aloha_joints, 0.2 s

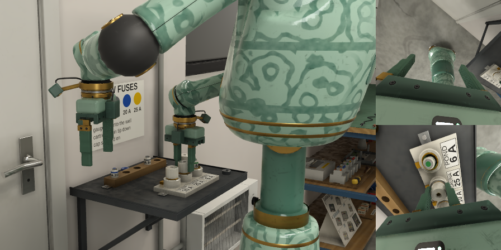R joints 3 39 -38 98 60 -91 -5, 285 -279 955, -1 0 -100, -92 38 1, 34. L joints 49 33 -74 100 89 -106 97, 385 142 1096, 0 0 -100, 0 -100 0, 110. Torso joints 628. Base. Camera -5 1125 1369, 19 -96 -20, -98 -20 1
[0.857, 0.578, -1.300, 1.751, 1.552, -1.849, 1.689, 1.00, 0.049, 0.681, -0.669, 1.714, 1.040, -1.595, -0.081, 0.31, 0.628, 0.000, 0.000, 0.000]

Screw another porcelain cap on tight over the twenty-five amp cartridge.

[0.857, 0.579, -1.298, 1.748, 1.553, -1.848, 1.685, 1.00, -0.011, 0.603, -0.557, 1.716, 0.986, -1.649, 0.393, 0.22, 0.628, 0.000, 0.000, 0.000]
